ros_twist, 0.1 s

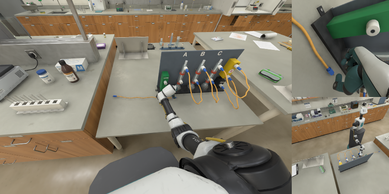R 537 -464 46, -17 -53 -83, 96 -29 0, 14, tips 17 26 106, 17 68 107, 7 44 74, -10 40 66, -22 39 59. Base. Head -19 49. Camera 77 -30 708, 61 -22 -77, -33 -94 1

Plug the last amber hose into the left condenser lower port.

twist: {linear: {x: -0.001, y: -0.030, z: -0.088}, angular: {x: 0.00, y: 0.00, z: 0.00}}
gripper: {position: 0.014}
thumb: {thumb_x: 0.000, thumb_y: 0.000, thumb_z: 0.000}
index: {index_x: 0.000, index_y: 0.000, index_z: 0.000}
middle: {middle_x: 0.000, middle_y: 0.000, middle_z: 0.000}
ring: {ring_x: 0.000, ring_y: 0.000, ring_z: 0.000}
little: {little_x: 0.000, little_y: 0.000, little_z: 0.000}
cmd_vel: {linear: {x: 0.000, y: 0.000}, angular: {z: 0.00}}
head: {pan: 0.00, tilt: 0.00}
